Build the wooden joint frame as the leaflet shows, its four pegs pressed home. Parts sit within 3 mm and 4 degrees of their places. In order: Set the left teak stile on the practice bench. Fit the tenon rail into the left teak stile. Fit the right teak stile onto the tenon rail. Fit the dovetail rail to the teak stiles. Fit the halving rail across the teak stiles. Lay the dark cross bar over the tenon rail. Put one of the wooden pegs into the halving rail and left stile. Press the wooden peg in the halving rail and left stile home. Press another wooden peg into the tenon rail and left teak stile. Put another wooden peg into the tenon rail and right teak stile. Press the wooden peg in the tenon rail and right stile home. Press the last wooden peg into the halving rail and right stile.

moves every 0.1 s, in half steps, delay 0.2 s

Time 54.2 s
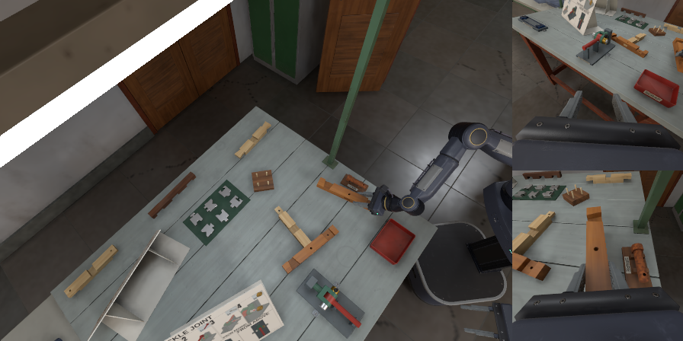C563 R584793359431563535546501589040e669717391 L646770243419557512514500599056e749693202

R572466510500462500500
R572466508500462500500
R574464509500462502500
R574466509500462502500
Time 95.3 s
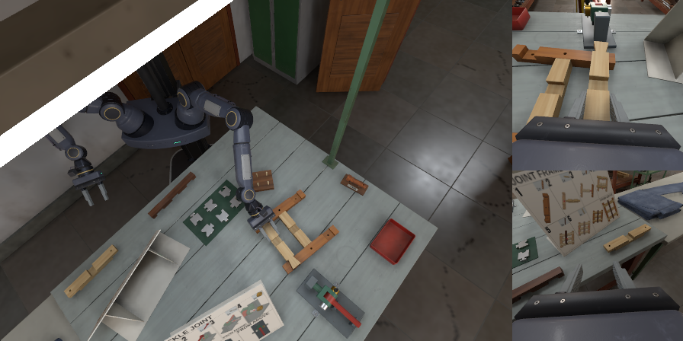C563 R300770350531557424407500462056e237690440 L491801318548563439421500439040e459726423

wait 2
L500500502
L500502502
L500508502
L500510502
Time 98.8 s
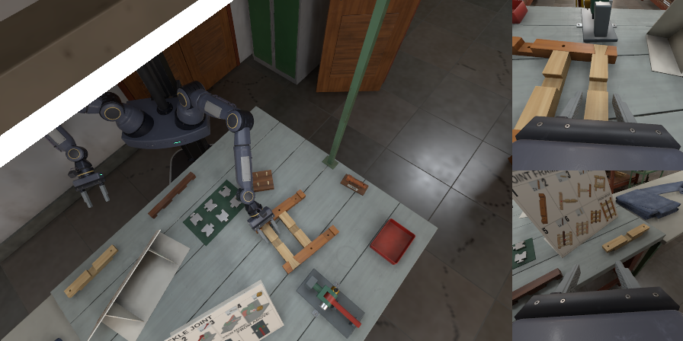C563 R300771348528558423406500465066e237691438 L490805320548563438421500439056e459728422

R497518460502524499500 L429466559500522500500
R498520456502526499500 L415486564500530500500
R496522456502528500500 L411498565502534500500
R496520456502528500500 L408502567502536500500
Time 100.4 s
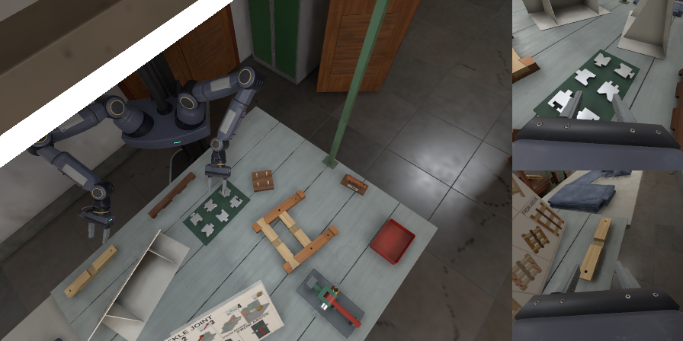C563 R298789312472562426407501536066e256715397 L422795371484563424402501521056e472709461

R497520460500526500500 L407500571500534500500
R497518462502526500500 L407502571500534500500
R498518465502524500500 L412502570500534500500
R501514471500518500500 L419500565500532502500
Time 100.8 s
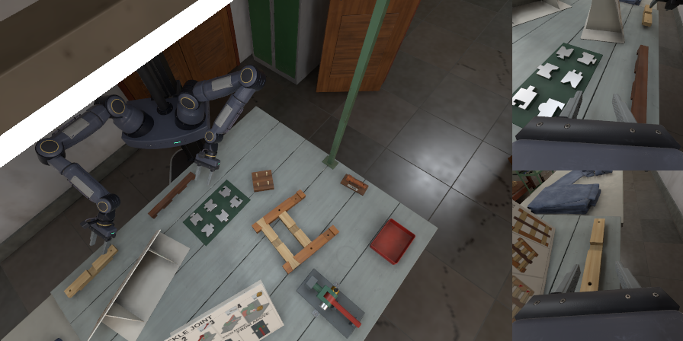C563 R298793303459562433415500553066e266723389 L403796386466563430410500544056e473711464

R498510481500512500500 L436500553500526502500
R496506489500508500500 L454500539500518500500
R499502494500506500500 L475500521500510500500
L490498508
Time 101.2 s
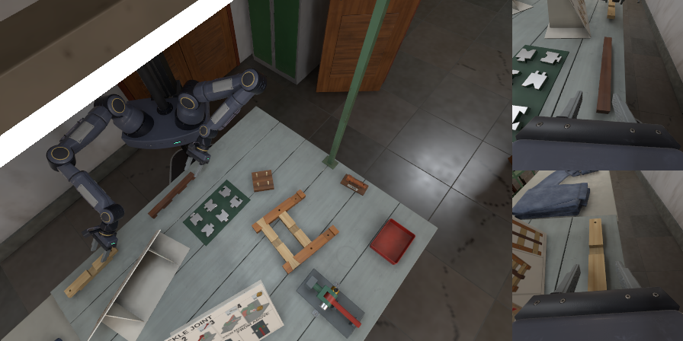C563 R297796297451563440422499563066e274729385 L388796398452563439421500562056e474714462

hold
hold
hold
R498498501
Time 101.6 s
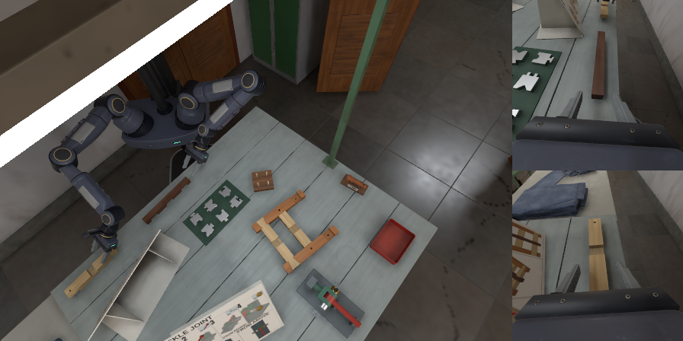C563 R298797297450563441423499564066e276730384 L386796399450563440423500564056e474714461

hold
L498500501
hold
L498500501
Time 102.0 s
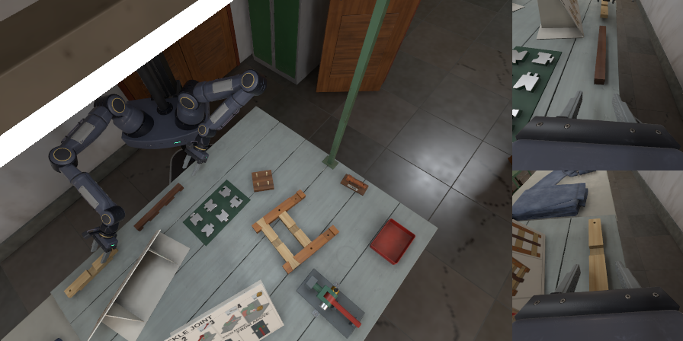C563 R297796297450563441423499564066e276730384 L386796399450563440423500564056e474714461

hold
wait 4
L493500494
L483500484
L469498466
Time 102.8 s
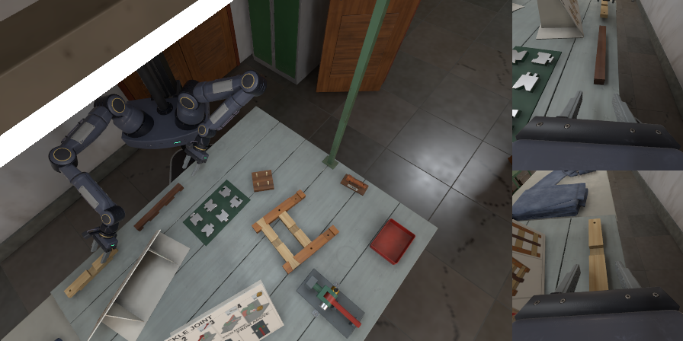C563 R297796297450563441423499564066e276730384 L386796399450563440423500564056e474714460

L456498453
L447498446
L451500447500502500500
L460498460
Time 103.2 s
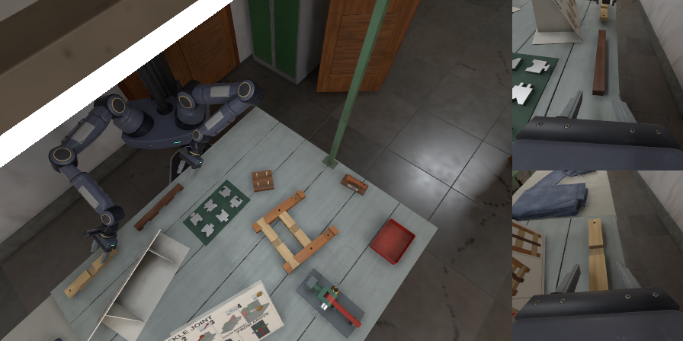C563 R297797297450563441423499564066e276730384 L379796391450563440423500564056e471716449

L477498476
L490498491
hold
hold
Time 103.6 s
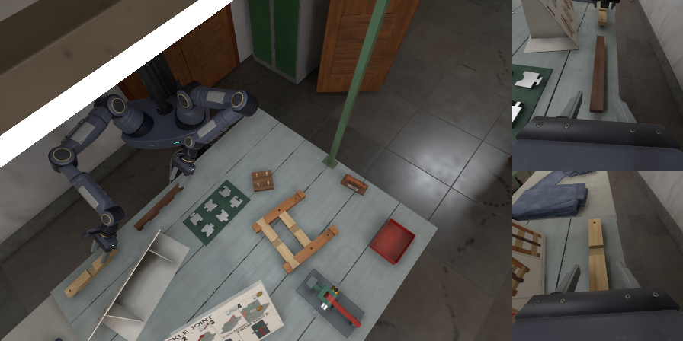C563 R297797297450563441423499564066e276730384 L372796383450563440424500565056e465716436

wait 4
R497502497 L493502494
R494506492 L483506484
R487516485 L469512466
R480522479499498498500 L460518454
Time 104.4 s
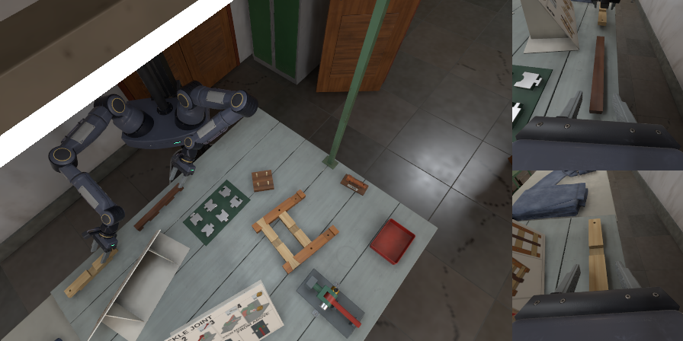C563 R297797297450563441423499564066e276731384 L372797383450563440424500565056e464717435

R477530474 L452522443500500498500
R477534474 L450524443
R484536480 L458530453
R488532489 L471538466
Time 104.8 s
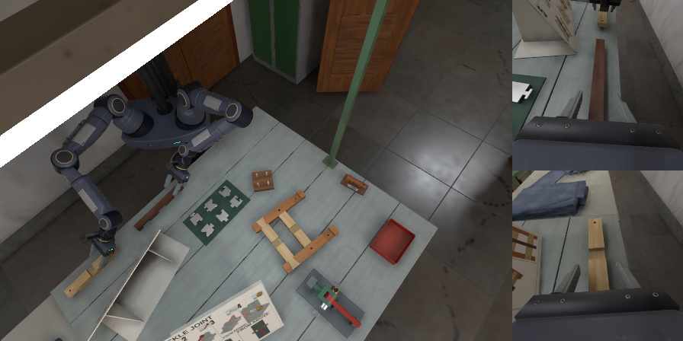C563 R294801292451563440423500564066e276734383 L364800374450563441424500565056e458721424

R495522495 L486534482
R499514498 L492526492
R500508500
L500504502
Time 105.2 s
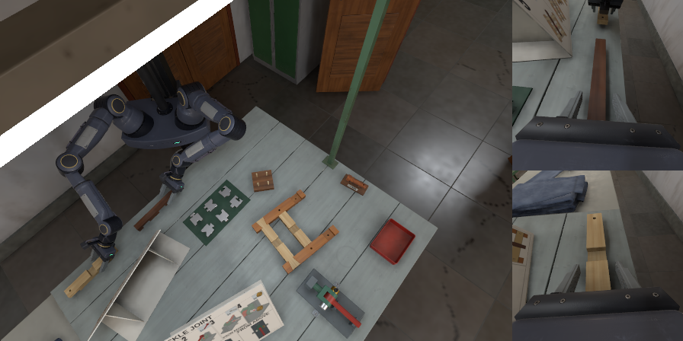C563 R291808289451563440423501564066e278740382 L357807366450563441424500565056e451729415

hold
R499496504500500500460 L500500502500500500460
R500496502500500500460 L500498502500500500460
R500498502500500500460 L500498502500500500460
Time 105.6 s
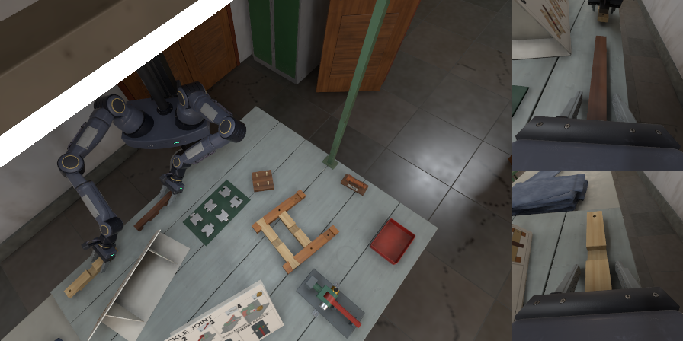C563 R291809288451563440423501564066e278741382 L357809366450563441424500565056e451731414

hold
R500498502500500500460 L500498502500500500460
R500498502500500500460 L500498502500500500464
R500498502500500500490
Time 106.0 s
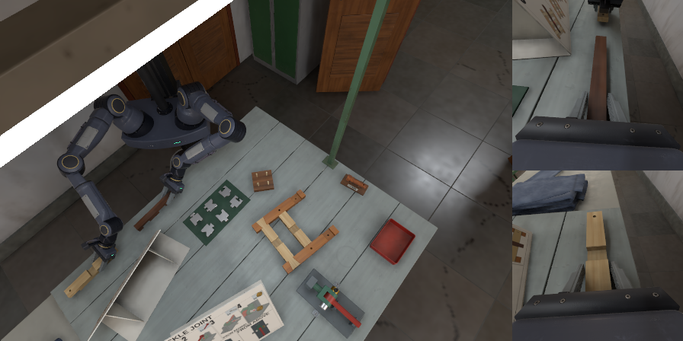C563 R291809288451563440423500564042e278741382 L357809366450563441424500565030e451731414

R500498502500500500490
R500498502500500500490
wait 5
R501486502 L500490502
R501470504 L500478502
R501444506498498500500 L502456500
R501426515498494500500e471458512 L510440502498498500500
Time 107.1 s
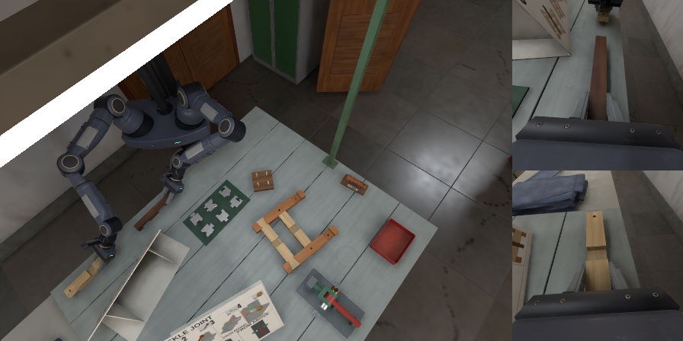C563 R291808288451563440423500564040e278740382 L357808366450563441424500565030e451730414

R504426534500482500500 L527428508498494501500
R506438555500472502500 L546428515495492505500
R506454569500466502500 L564440523492494506500
R509462574500464500500 L575452530490496508500
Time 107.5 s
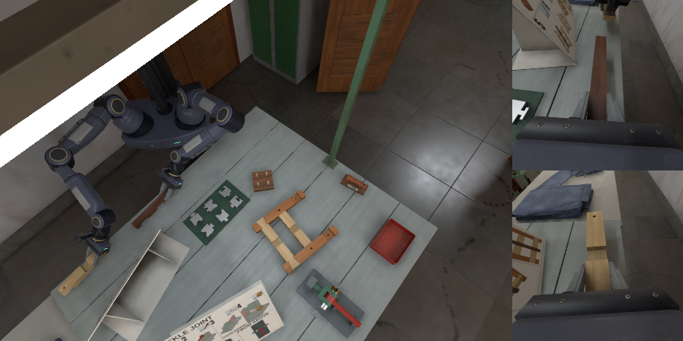C563 R292795293456563436418501557040e271731385 L360796366451563439422500563030e451718418

R511468575500462500500 L579458533490498508500
R510470572500464500500 L577460532490496508500
R508470572500464500500 L583460523493490504500
R509470574500464500500 L587462514495484503500
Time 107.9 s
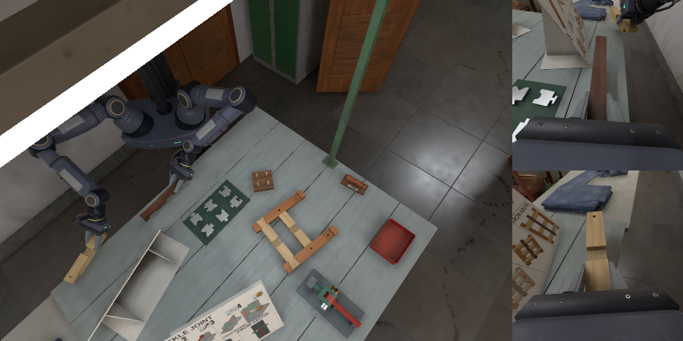C563 R294787308474562426406500534040e257718395 L376786372450556434420500560030e464712437

R511470575500462500500 L588464500500478500500
R509472574502464500500 L587468489502472499500
R509470574500462500500e463454571 L583472478505468497500
R509470574500464500500e469456573 L575476477507468497500
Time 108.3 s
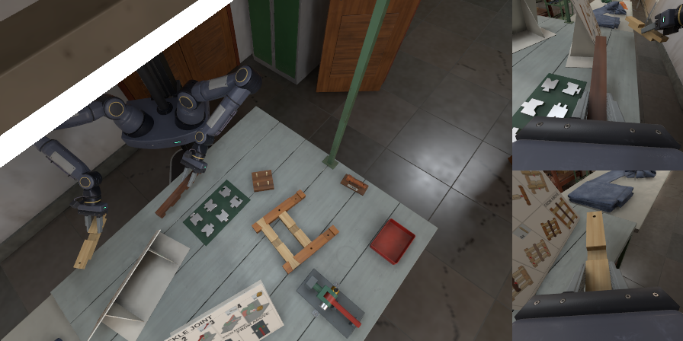C563 R296781323494563422400500508040e247707408 L394779374458555427413500550030e469706457

R511470576500464500500 L574478474509470496500
R511470575500464500500 L569478477509472496500
R510472572500466500500 L566480481507472497500
R508476563500470498500 L555482486504476499500
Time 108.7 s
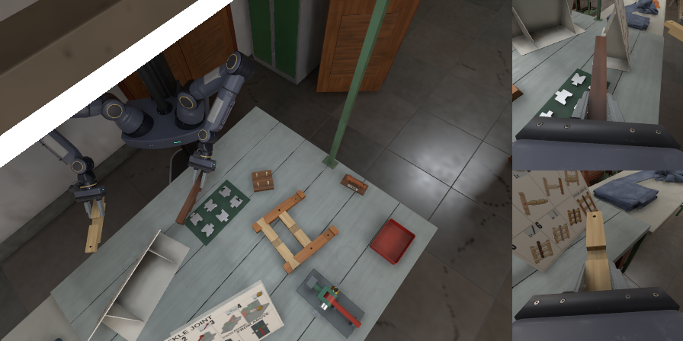C563 R298775338514563423402499482040e241697423 L410774368476560423404500530030e463694463

R508480547500478498500 L543484492504482499500
R503488530500486500500 L528486496502490499500
R501494513 L513492499
R499496506500498500500
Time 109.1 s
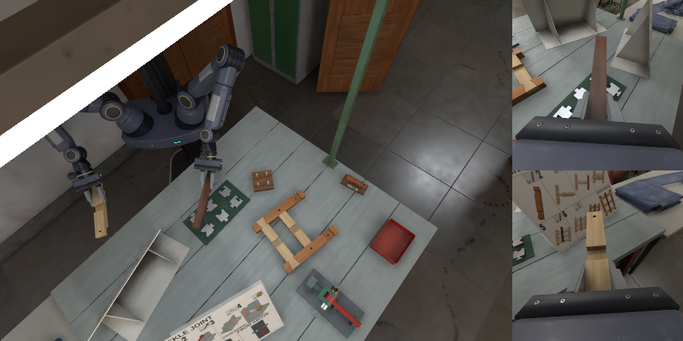C563 R300771349528563428407500464040e241688437 L420771365488563423401500515030e454684464

R500498502 L501498502
hold
hold
B493502500
B481506500
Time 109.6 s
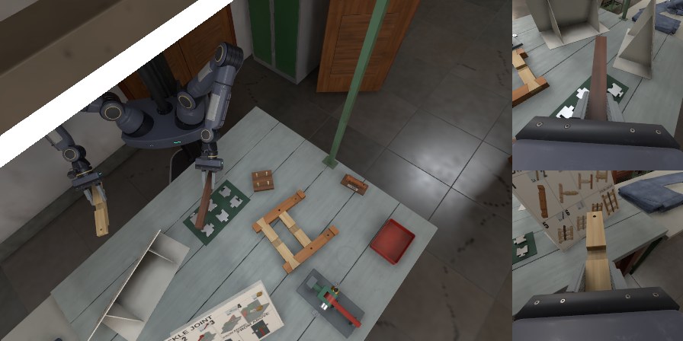C563 R300771350529563428407500462040e241686439 L421771365489563423401500514030e453683465

B466510500
B455513500
B445515500
B441517500
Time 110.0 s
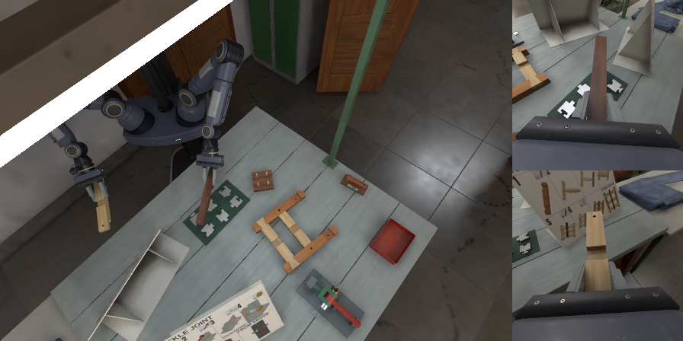C563 R301771357529563428407500462040e243686447 L422771372489563423401500514030e454683472

B439517501
B441517501
B448515500
B457513500
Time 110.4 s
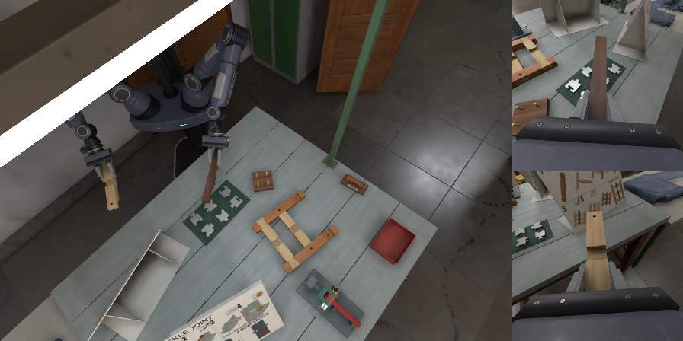C563 R305771382529563428407500462040e246686471 L426771397489563423401500514030e458683496

B470509500
B483505500
B494503500
B496506500
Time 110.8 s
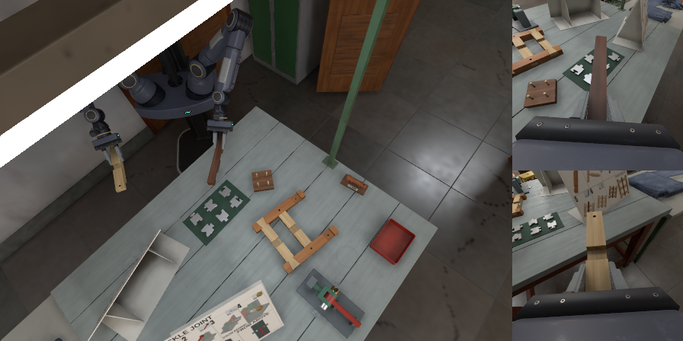C563 R308770401529563428407500462040e249686489 L430770416489563423401500514030e461683515

B493513500
B488521500
B484528500
B480535500
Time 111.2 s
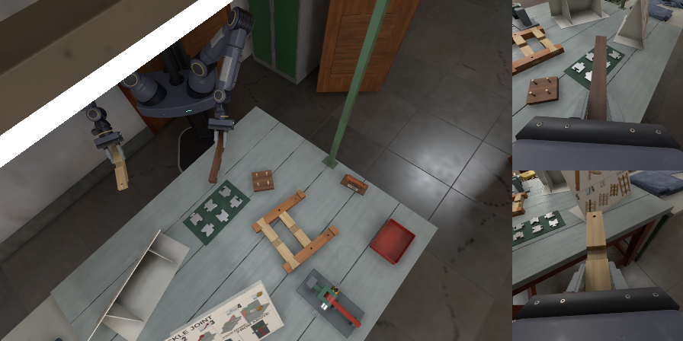C563 R310771403529563429407500462040e252686492 L431771418489563423401500514030e464683518

B477540500
B474546500
B471550500
B469554500
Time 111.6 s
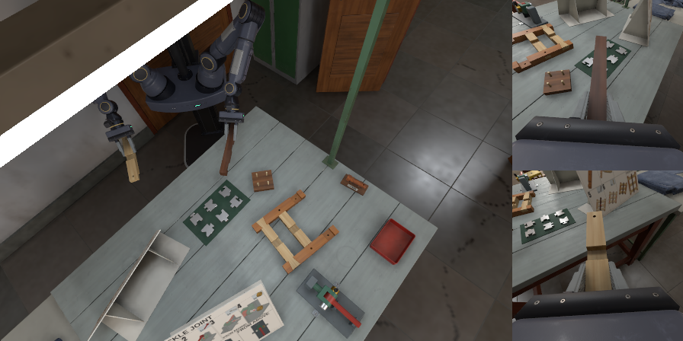C563 R323771413529563428407500462040e264686502 L444771428489563423401500514030e476683528

B466558501
B464562501
B463565500
B463565500
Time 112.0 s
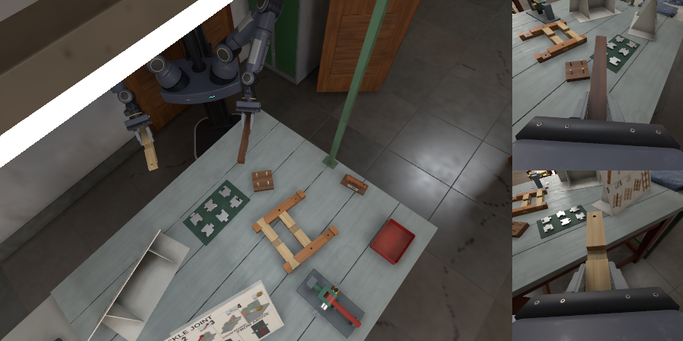C563 R343771428529563428407500462040e284686517 L464771443489563423401500514030e496683543

B462566500
B463565500
B463565500
B465560501
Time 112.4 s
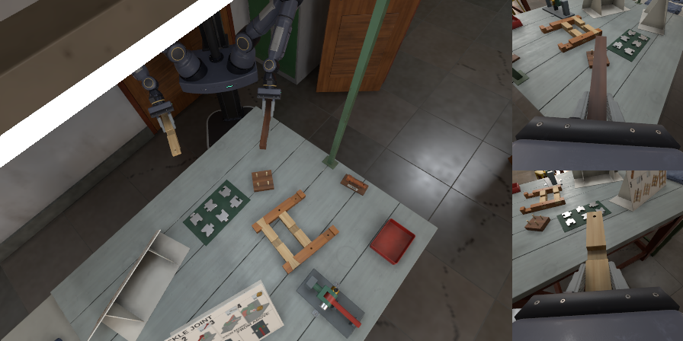C563 R368771447529563428407500462040e309686535 L489771462489563423401500514030e521683562

B467558500
B468556500
B471550500
B473546501
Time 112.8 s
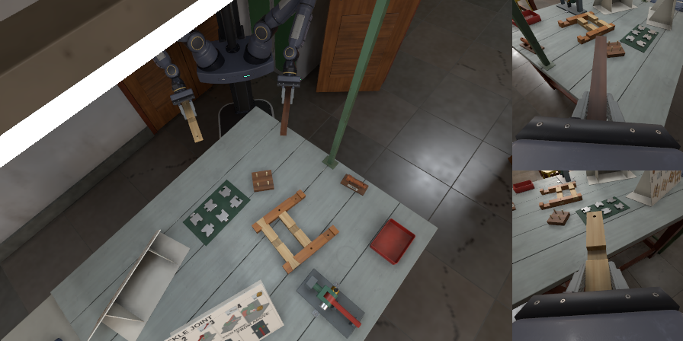C563 R392771465529563428407500462040e333686553 L513771480489563423401500514030e545683580

B477541500
B480535500
B484529500
B487522500
